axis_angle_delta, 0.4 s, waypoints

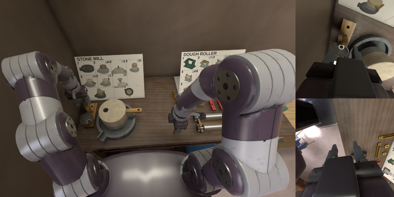R 271 -156 176, 0 0 -100, 100 0 0, 50. L 464 339 145, 0 0 -100, 14 -99 0, 50. Base. Camera 13 -4 799, 57 -4 -82, -6 -100 0

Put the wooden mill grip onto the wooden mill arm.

right position: 0.0 0.0 0.0
left position: 0.0 0.0 -6.6; rotation: -0.40 0.92 0.00 0.1
base: 0.0 0.0 0.0
